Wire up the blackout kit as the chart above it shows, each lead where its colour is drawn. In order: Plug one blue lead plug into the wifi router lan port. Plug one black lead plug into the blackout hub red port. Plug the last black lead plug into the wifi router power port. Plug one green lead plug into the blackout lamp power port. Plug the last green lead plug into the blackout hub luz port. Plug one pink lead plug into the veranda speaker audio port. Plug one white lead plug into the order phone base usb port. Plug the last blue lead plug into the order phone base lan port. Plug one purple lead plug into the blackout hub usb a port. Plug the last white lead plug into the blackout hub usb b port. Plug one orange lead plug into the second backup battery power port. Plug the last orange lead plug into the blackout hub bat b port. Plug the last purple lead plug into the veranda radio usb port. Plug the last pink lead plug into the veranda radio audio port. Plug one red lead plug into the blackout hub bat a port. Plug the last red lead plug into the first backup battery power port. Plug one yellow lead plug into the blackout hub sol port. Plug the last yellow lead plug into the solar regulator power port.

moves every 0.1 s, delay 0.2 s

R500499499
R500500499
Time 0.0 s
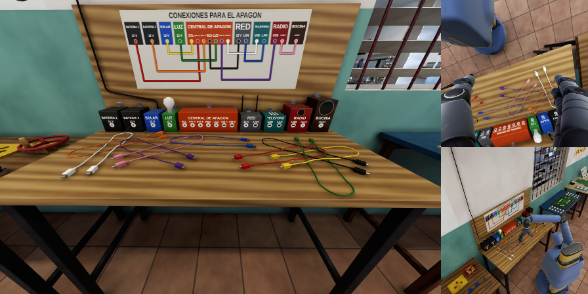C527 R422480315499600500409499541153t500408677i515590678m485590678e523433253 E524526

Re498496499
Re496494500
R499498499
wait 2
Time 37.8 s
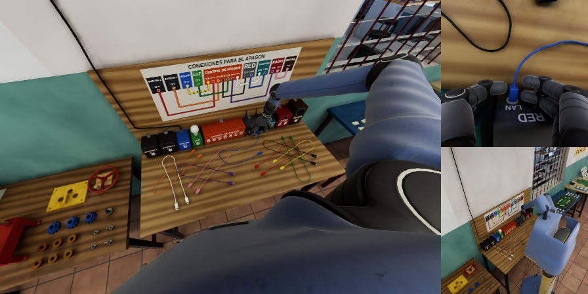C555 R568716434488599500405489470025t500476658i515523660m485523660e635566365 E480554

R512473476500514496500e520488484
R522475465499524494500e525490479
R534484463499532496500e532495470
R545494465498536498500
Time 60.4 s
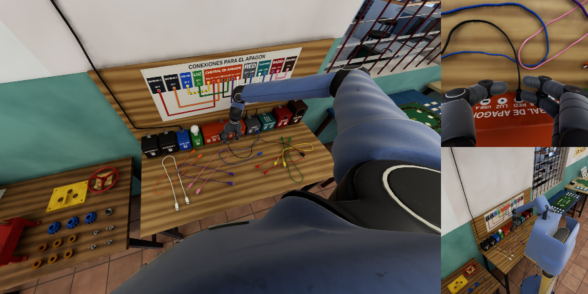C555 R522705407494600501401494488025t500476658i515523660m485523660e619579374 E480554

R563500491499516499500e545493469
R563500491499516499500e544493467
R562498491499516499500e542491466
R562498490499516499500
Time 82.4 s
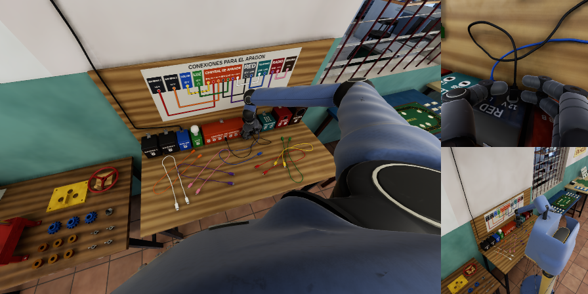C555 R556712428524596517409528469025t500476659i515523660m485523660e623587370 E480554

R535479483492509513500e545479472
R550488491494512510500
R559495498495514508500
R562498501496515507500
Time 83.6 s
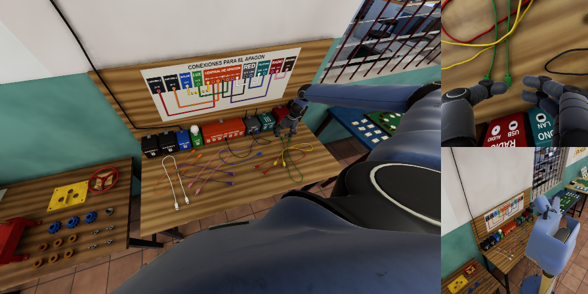C555 R613715424500600503401500516025t500476659i515523660m485523660e659574339 E480554

hold
R499498498
hold
hold
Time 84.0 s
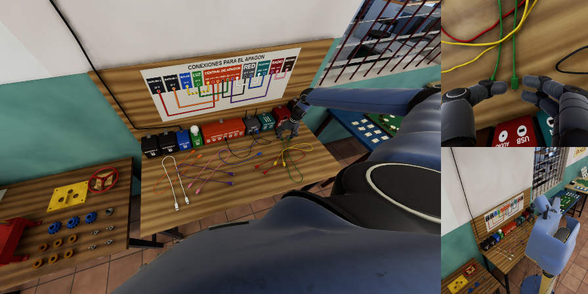C555 R615717424500600504401499517025t500476659i515523660m485523660e660575338 E480554

R499505498500497499500
R498512497500495499500
R498514497
R499513498
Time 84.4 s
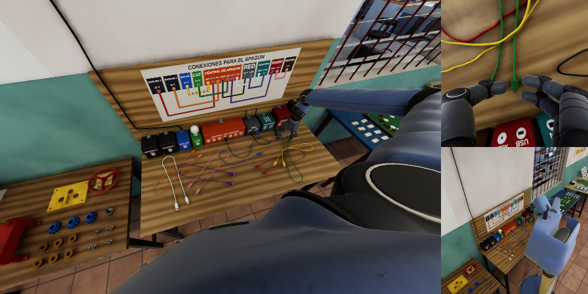C555 R615721424501600504401500513025t500476659i515523660m485523660e659576339 E480554

R499512498
R499509499
R499507499
Rt500499501
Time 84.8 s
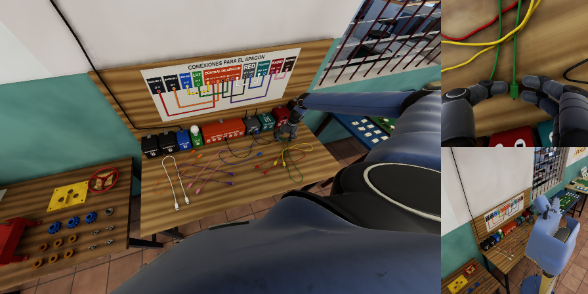C555 R615724424502600504401501513024t500477658i515523660m485523660e658578341 E480554

R500505500500499502500
hold
hold
hold
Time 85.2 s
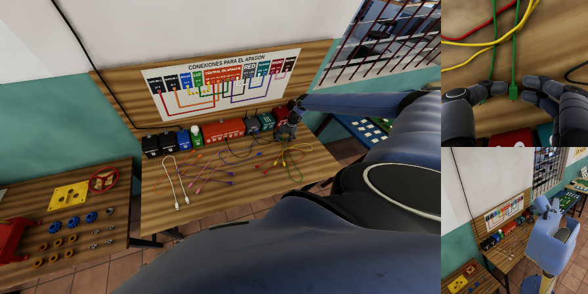C555 R615725424502600504401501512024t500476658i515522659m485523660e657579341 E480554

Rt500504501i500497502m500496501
hold
Ri500496501m500495500
Rt500503500i500496501m500495500
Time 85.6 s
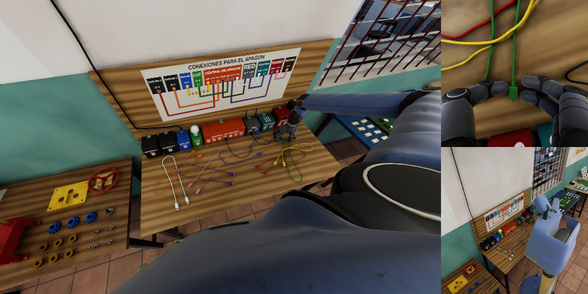C555 R615725424501600504401500512019t500479658i515520659m485521660e657579341 E480554

Rt500503500i500496501m500495500
Ri500496501m500495500
Rt500498501i500496501m500501500
Rt500497500i500496500
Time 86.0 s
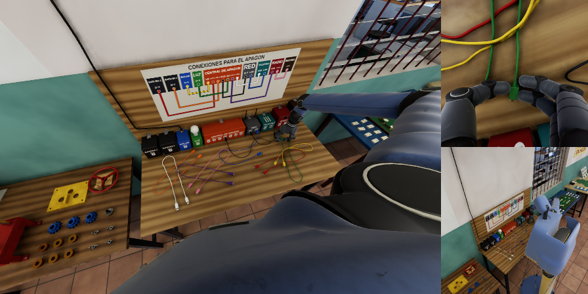C555 R615725424501600504401500512012t500482658i515516659m485516660e657578341 E480554

Ri500496500
Ri500496501
Ri500496501
Ri500496501
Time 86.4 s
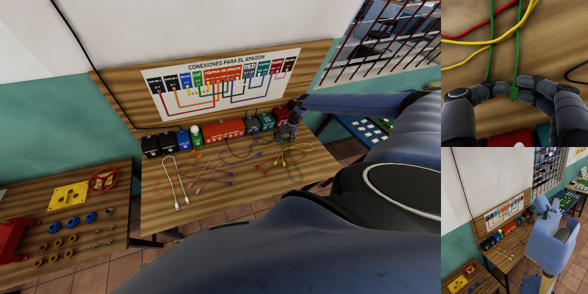C555 R615725424500600504401500512012t500480658i515511659m485517660e658579341 E480554

Rt500504499i500499500m500497499
Rt500508497i500497498m500494497
Rt500512495i500494497m500491496
Ri500493497m500491496
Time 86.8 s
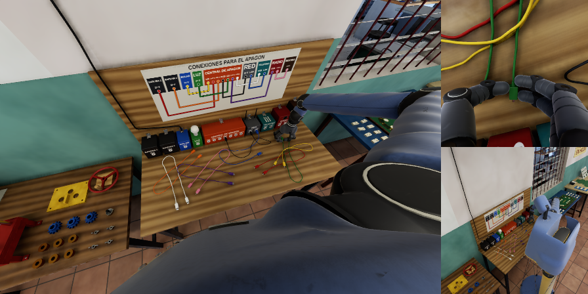C555 R615725424500600504401500512009t500481657i515510659m485516660e658579340 E480554

hold
Rt500510496
Rm500491496
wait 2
R500490497
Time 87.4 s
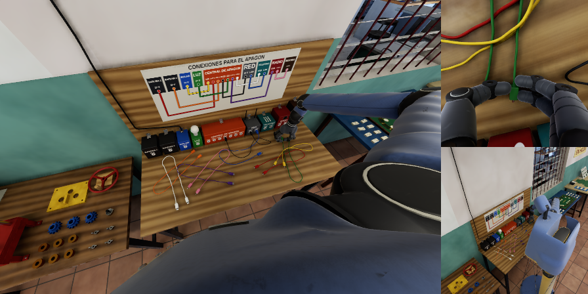C555 R615725424500600504401500512008t500483657i515510659m485516660e657578340 E480554

R499476497
R496458498
R492446497
R490438496499499500500
